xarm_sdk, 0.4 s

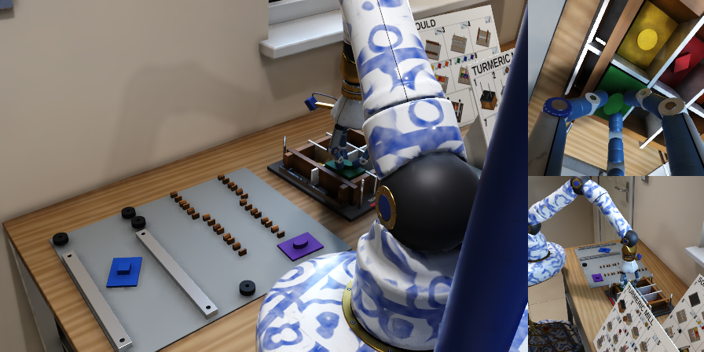R 404 -365 78, 0 5 -100, -12 -99 -5, 22, tips 0 -19 147, 16 9 146, -17 9 146. Base. Camera -131 470 662, 57 -62 -54, -73 -68 1
arm.set_servo_cartesian([403.6, -364.7, 78.1, -177.0, 0.4, -6.9])
arm.set_gripper_position(131)
arm.move_thumb(0.0, -19.3, 146.6)
arm.move_index(16.1, 9.2, 145.8)
arm.move_middle(-16.6, 9.1, 146.3)
base.move(0.0, 0.0, 0.0)

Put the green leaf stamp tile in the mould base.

arm.set_servo_cartesian([403.1, -365.3, 67.8, -177.0, 0.4, -6.9])
arm.set_gripper_position(43)
arm.move_thumb(0.0, -10.1, 142.7)
arm.move_index(7.7, 2.7, 141.7)
arm.move_middle(-8.2, 2.1, 142.1)
